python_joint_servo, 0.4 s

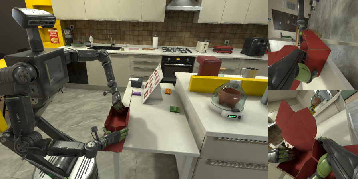R joints 9 22 -14 78 109 -48 -12, 476 -95 779, -8 97 -21, 100 9 3, 96, tips 15 -27 114, 21 122 113, 4 121 117, -12 121 112, -25 116 93. L joints 86 44 -128 102 -49 -4 77, 488 111 778, 61 -12 -78, 13 99 -5, 14, tips 15 -36 123, 21 -65 125, 4 -65 125, -12 -65 121, -27 -63 109. Torso joints 394. Base. Camera 630 -802 1394, -5 90 -43, 100 7 2
right.servo_j([0.154, 0.375, -0.249, 1.353, 1.895, -0.845, -0.206])
right.gripper.move(0.096)
right.move_thumb(0.015, -0.027, 0.114)
right.move_index(0.021, 0.122, 0.113)
right.move_middle(0.004, 0.121, 0.117)
right.move_ring(-0.012, 0.121, 0.112)
right.move_little(-0.025, 0.116, 0.093)
left.servo_j([1.499, 0.768, -2.233, 1.772, -0.854, -0.069, 1.348])
left.gripper.move(0.014)
left.move_thumb(0.015, -0.036, 0.123)
left.move_index(0.021, -0.065, 0.125)
left.move_middle(0.004, -0.065, 0.125)
left.move_ring(-0.012, -0.065, 0.121)
left.move_little(-0.027, -0.063, 0.109)
torso.move(0.394)
base.move(0.000, 0.000, 0.000)

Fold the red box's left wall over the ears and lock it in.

right.servo_j([0.148, 0.354, -0.248, 1.294, 1.924, -0.872, -0.195])
right.move_thumb(0.016, -0.013, 0.121)
right.move_index(0.021, 0.117, 0.115)
right.move_middle(0.004, 0.114, 0.119)
right.move_ring(-0.012, 0.120, 0.113)
right.move_little(-0.028, 0.115, 0.094)
left.servo_j([1.432, 0.800, -2.183, 1.778, -0.934, -0.120, 1.281])
left.gripper.move(0.022)
left.move_thumb(0.015, -0.028, 0.124)
left.move_index(0.021, -0.066, 0.125)
left.move_little(-0.027, -0.068, 0.109)
